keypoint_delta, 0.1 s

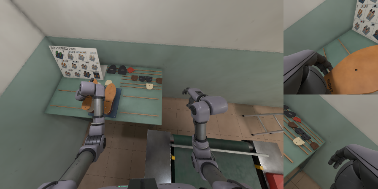R 301 595 223, 0 100 0, -4 0 100, 71, tips 15 4 125, 24 89 125, 5 89 125, -11 40 66, -27 38 59. L -418 681 278, 0 100 6, 100 0 -2, 58, tips 15 -10 125, 24 -85 125, 5 -83 125, -12 -43 56, -28 -40 51. Base. Camera 1652, 0 92 39, 100 0 0

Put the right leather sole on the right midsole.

R498500501499501500499500500t500500500i500500500m500500500r500500500l500500500 L497498501486501501516500500t505457488i498525496m500521494r500500500l500501501 B494489497
